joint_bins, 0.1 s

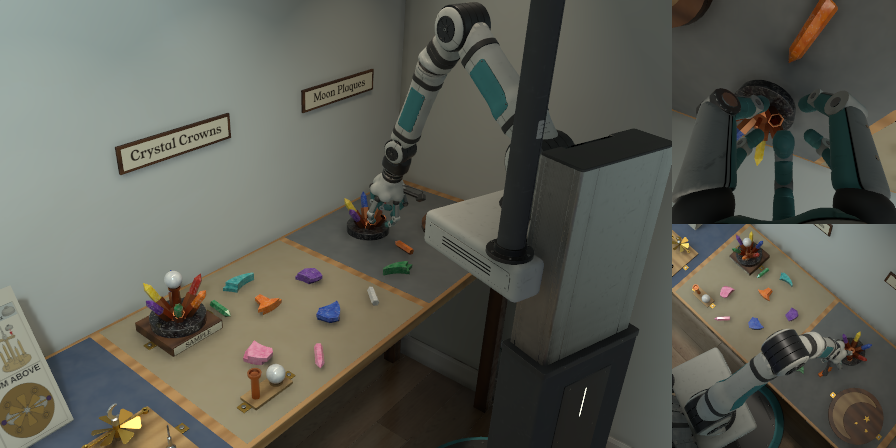R joints -2 44 113 -16 4 -57, 614 15 900, 34 -1 -94, 25 96 8, 48, tips 0 -41 147, 38 -12 147, 21 28 146, 12 -17 103, -33 -11 147. Torso joints 798. Camera -797 1010 1776, 76 -45 -47, -51 -86 1

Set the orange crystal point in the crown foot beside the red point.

128 130 121 131 145 133 77 128 128 128 128 128 128 128 128 128 128 128 128 128 128 128 128
